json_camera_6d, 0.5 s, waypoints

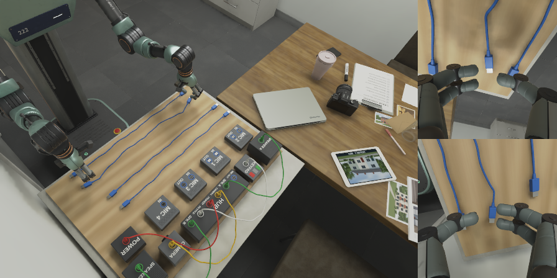R -448 119 987, 8 53 84, 66 61 -44, 24, tips 0 -21 129, 12 20 131, -12 20 130. L -90 -205 1240, 3 47 88, -88 -40 24, 24, tips 0 22 130, 12 -20 131, -12 -20 131. Base. Camera 1006, 8 -53 -84
{"right": {"position": [-0.448, 0.119, 0.987], "rotation": [0.745, -0.594, 0.304, 0.662, 0.606, -0.441], "gripper": 0.024, "thumb": [0.000, -0.021, 0.129], "index": [0.012, 0.020, 0.131], "middle": [-0.012, 0.020, 0.130]}, "left": {"position": [-0.090, -0.205, 1.240], "rotation": [-0.466, 0.788, -0.402, -0.884, -0.399, 0.244], "gripper": 0.024, "thumb": [0.000, 0.022, 0.130], "index": [0.012, -0.020, 0.131], "middle": [-0.012, -0.020, 0.131]}, "base": [0.000, 0.000, 0.000]}

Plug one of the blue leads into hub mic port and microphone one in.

{"right": {"position": [-0.450, 0.152, 1.000], "rotation": [0.773, -0.410, 0.484, 0.608, 0.697, -0.381], "gripper": 0.024, "thumb": [0.000, -0.021, 0.130], "index": [0.012, 0.020, 0.130], "middle": [-0.012, 0.020, 0.130]}, "left": {"position": [-0.090, -0.199, 1.254], "rotation": [-0.442, 0.806, -0.394, -0.897, -0.407, 0.172], "gripper": 0.024, "thumb": [0.000, 0.022, 0.130], "index": [0.012, -0.020, 0.131], "middle": [-0.012, -0.020, 0.131]}, "base": [0.000, 0.000, 0.000]}
